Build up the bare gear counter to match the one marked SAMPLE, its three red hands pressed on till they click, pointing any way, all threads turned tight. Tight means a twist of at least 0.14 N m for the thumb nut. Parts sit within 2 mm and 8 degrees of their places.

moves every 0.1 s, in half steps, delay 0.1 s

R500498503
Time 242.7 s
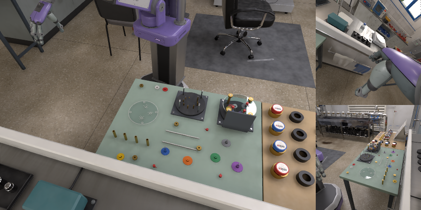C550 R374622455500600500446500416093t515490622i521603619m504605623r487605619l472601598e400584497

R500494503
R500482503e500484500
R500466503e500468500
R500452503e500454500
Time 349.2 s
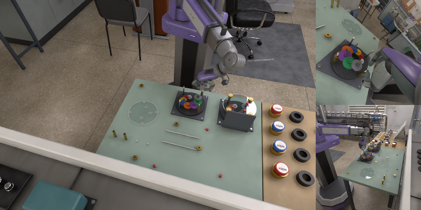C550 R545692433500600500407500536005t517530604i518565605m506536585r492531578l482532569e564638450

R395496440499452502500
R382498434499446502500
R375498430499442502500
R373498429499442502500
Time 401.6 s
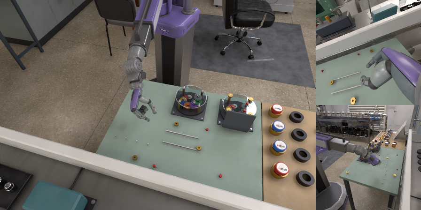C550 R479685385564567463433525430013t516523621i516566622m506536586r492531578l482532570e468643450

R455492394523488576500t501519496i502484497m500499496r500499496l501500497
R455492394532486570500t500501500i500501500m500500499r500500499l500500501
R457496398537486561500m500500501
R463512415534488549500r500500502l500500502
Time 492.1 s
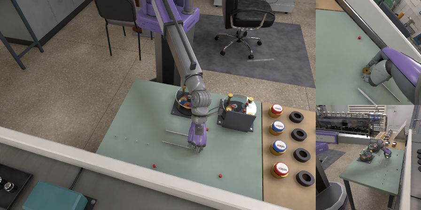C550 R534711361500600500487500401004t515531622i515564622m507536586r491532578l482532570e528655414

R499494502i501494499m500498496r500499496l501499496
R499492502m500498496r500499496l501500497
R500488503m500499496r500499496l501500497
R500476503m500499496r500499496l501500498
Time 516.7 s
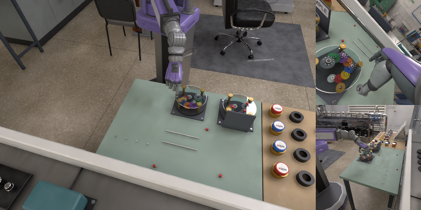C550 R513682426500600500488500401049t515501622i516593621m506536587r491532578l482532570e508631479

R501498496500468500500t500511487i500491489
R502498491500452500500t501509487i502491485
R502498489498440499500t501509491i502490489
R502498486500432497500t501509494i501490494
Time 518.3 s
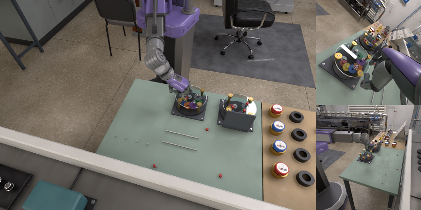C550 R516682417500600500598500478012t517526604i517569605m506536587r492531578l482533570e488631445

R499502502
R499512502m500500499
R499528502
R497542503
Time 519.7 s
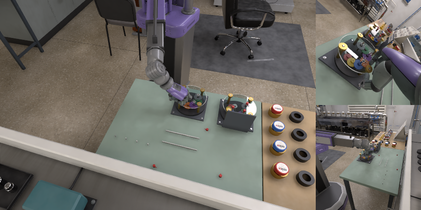C550 R516696417500600500598500479012t517526604i517569605m506536586r492531578l482533570e488643444

Rt500504500i501495499
Ri501495500
Rt500499500i499500500
Rt501505497i501493496m500499498r500500498l501499499
Rt502513493i503485491m500498496r500499496l501499496
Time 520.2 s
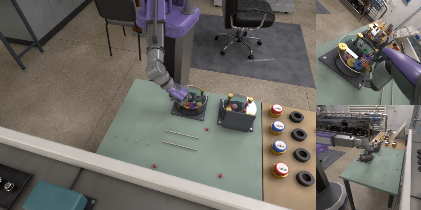C550 R516696417500600500598500479006t518530604i518565605m506536586r492531578l482533570e488643444

Rt502519490i505480487m500498496l502499496
Rm500498496r500499496l502499496
R499498502500502500500t502521489i503480486m500498496r500499496l502500496
R499498502500514500500m500499496r500499496l501499496
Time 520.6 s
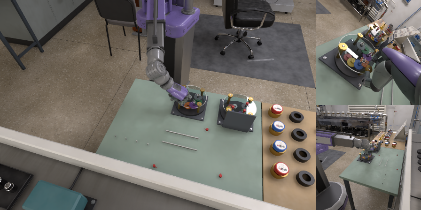C550 R516696417500600500598500479002t518531604i518562604m506534582r492530574l483531565e488643444

R499500502500530500500m500499496r500499496l501499496
R499500502498538499500m500499496r500499496l500499496
R499500502498540499500m500499496r500499496
R497500500498540499500m500499496r500499496l500500498
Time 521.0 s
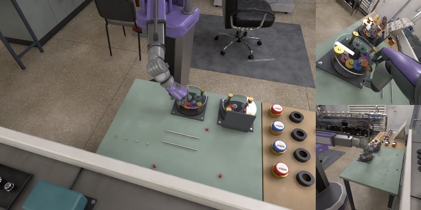C550 R516696417500600500592501460001t516532604i519562604m506533577r492529570l484530560e489642449

R497500500498540499500m501499496r500499496l500501498
R497500500498540499500
R497500500498538499500t505521488m500500497r500500497
R497500500498530499500
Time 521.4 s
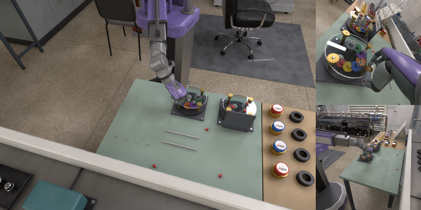C550 R516696417500600500578501437000t515532604i519562604m507532572r492528566l483531557e491642456

R497500500498522499500
R497500500498516499500
R497500500498514499500t507521488i503480487m500501499r500501498
R496500499498514499500
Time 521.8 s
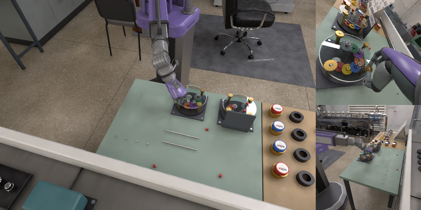C550 R516696417499600500568500426000t514532604i520562604m507532571r492528565l483531557e493642460

R496500499498514499500
R496500499498514499500
R497500500501514498500
R500500503500514500500
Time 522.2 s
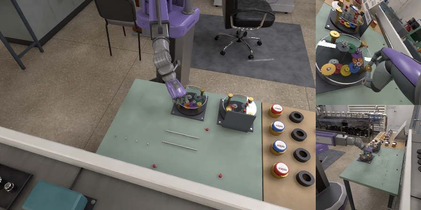C550 R515696417500600500561500420001t516532604i519563605m507533570r492529564l483531557e494642462

R500500503498514499500
R500500503498512499500
R499500502498514499500
R499500502500524500500t508521487r499500498
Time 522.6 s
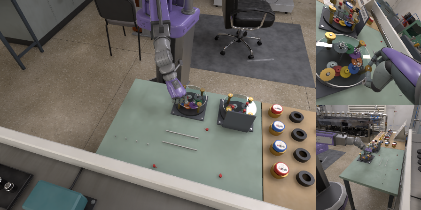C550 R515696417500600500553500415000t515532604i519562605m507533570r492529564l483531557e496642463

R499500504500532500500
R499500504498530499500
R500500503498520499500
R500500503498514499500
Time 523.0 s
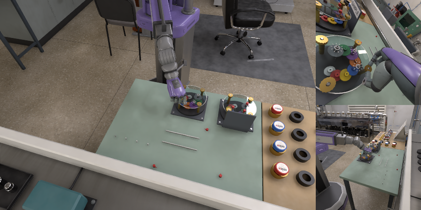C550 R515696417500600500537500407000t515532604i519562605m507533570r492529564l483531557e499642466

R500500503500514500500
R500500503500516500500
R499498502500498500500
hold
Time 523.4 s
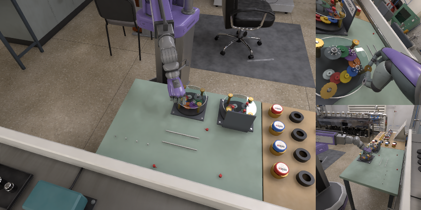C550 R515696417500600501529501404000t515532604i519562605m507533570r492529564l483531557e501642467

hold
R500498503498500499500
hold
R500500503498504499500
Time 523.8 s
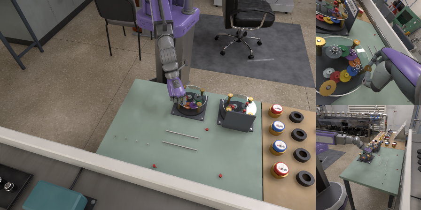C550 R515696417500600501533501406000t516532605i519562605m507533570r492529564l483531557e500642467

R500500503498516499500t508521486i504481487
R500502503497530500500
R500502503497538500500
R502500504500536500500
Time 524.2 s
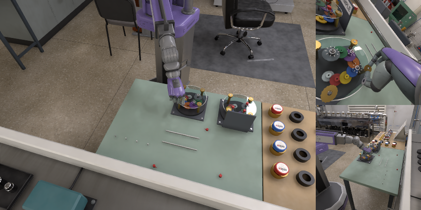C550 R515696417500600500521500402001t516532604i518562604m507533570r492529564l483531557e502642468

R500500503500524500500
Ri504481488
hold
hold
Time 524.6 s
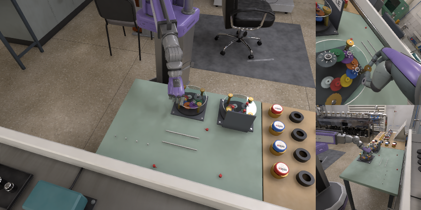C550 R515696417500600500508501400001t516532604i519562605m507533570r492529564l483531557e505642469

R499498502500500500500
hold
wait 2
R499498502500500500500
hold
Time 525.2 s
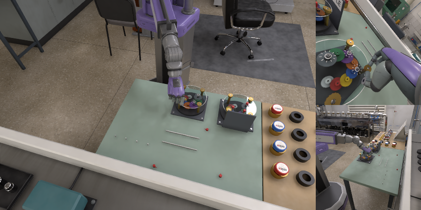C550 R515696417499600501509501400001t517532605i519562605m507533570r492529564l483531557e505642469

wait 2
Rt507520487i503483489
R500500503498502499500t504510495i501492496r500500499
R502500504497504497500t500499500i501500500r500501500l499500500
Ri500501500r499500500l499500500
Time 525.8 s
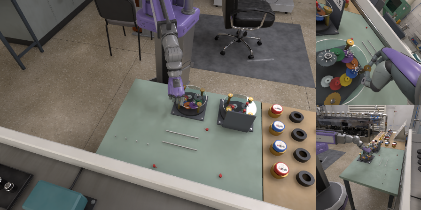C550 R515696417499600501510501400001t517532605i519563605m507533570r492528564l483531557e505641469

Rr500500499l501500500
R500500503t500499500i499500500r500499500l501500500
Rt500497500i500501500
Rt500493501i500505500m500500503r500500502l500500502
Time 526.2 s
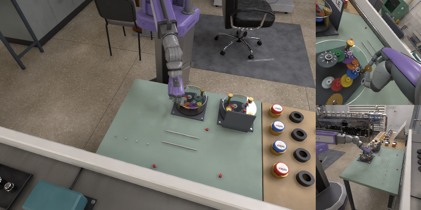C550 R515696417500600500508500400003t517531605i518565605m507533570r492528564l482531556e505642470

Ri499506500m500501508r500501506l500500505
Rt500497499m500502509l500501509
Rt500500499i499501500m500502509r499502509l501500508
Rt500501499m500502508l500501507
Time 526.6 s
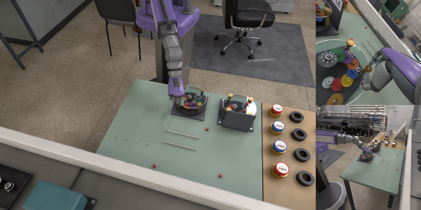C550 R515696418500600500508500400013t517524605i518571605m507534578r492529570l482531563e505642470

Rm499502507r500502505l500501504
R499496502m500501503r500501503l500501504
Rm500501503
R499484502
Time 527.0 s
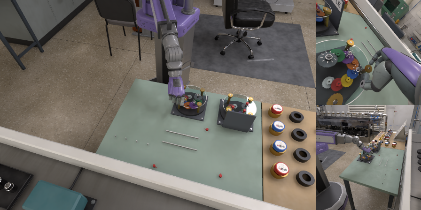C550 R515696418500600500508500400013t517525604i517570605m506536585r491531577l482532568e505642470

R499472502l500501502
R510466498
R525470493
R557482484l500500501
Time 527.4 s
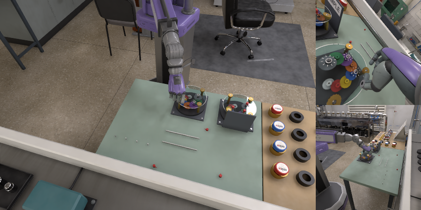C550 R517691417500600500508500400013t517525604i517570605m507536587r491531578l482532570e506638470

R588492473
R597496471
R586498475
R554508484
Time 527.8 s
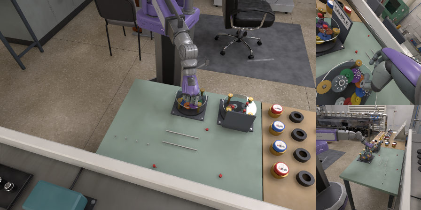C550 R533690412500600500508500400013t517525604i517570605m507536587r491531578l482532570e518637464

R525520493
R506528500
R500530503
R499522502
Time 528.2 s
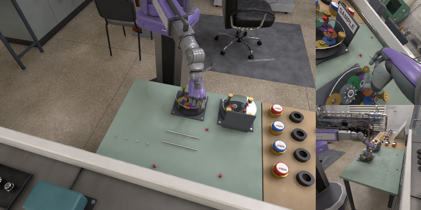C550 R538694410500600500508500400013t517525604i517570605m507536587r491531578l482532570e524640462

hold
hold
hold
Rt500503500i500498500
Rt500505500i500495500
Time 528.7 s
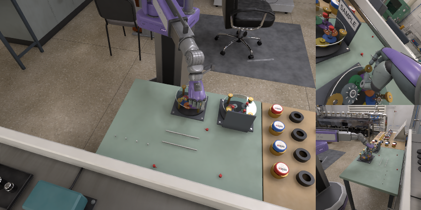C550 R538696410500600500508500400013t517525604i517570605m507536587r491531578l482532570e524642462

hold
Ri501495500
Ri501495499
Rt500501500i500499500
Rt501502500
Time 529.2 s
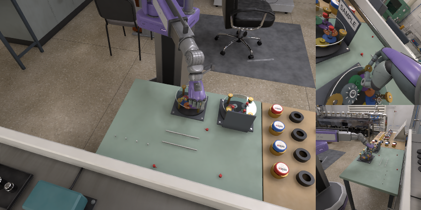C550 R538696410500600500508500400005t517530604i518565605m507536587r491531578l482532570e524642462

Rt500500499i500497499
Rt501508496i502488494m500499497r500499497l501500498
Rt502516491i504481488m500498496r500499496l501499496
Rt503519489i505479485m500498496r500499496l502499496
Rm500498496r500499496l502499496
R499498502499506502500t502521489i504479486m500498496r500499496l502500496
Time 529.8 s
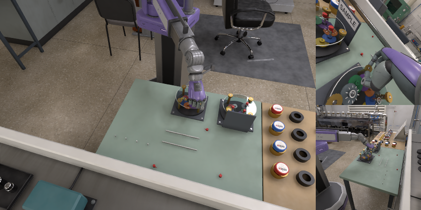C550 R538696410500600500508500400002t518532604i518563605m507535583r491530575l482531567e524642461

R499498502499520502500m500499496r500499496l501499496
R500498503499532502500m500499496r500499496l501499496
R500498503498538499500m500499496r500499496l500499496
R500498503498538499500m500499496r500499496
